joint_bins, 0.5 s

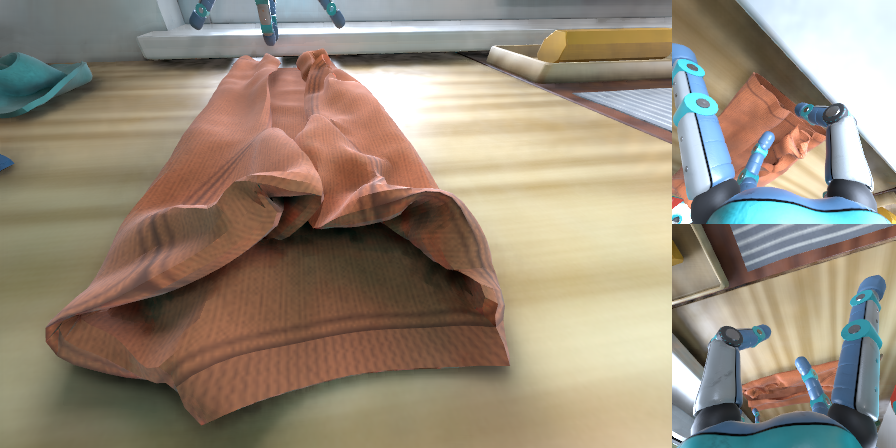R joints 86 74 -52 122 106 -101 -49, 397 -257 136, -1 0 -100, -49 87 1, 43, tips 0 -28 123, 90 0 114, 0 28 123, -96 0 108. L joints 108 11 -91 31 -69 89 39, 596 19 47, -6 1 -100, 100 -3 -6, 37, tips 0 25 123, 96 0 108, 0 -25 123, -96 0 108. Torso joints 248. Base. Head -8 45. Camera 161 -11 96, 70 -10 -71, -14 -99 0

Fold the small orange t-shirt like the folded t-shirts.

128 128 128 128 128 128 128 87 128 128 128 128 128 128 128 128 128 128 128 128 122 130 126 138 126 120 136 64 128 127 128 128 128 128 128 129 128 128 128 128 128 128 128 128 128 128
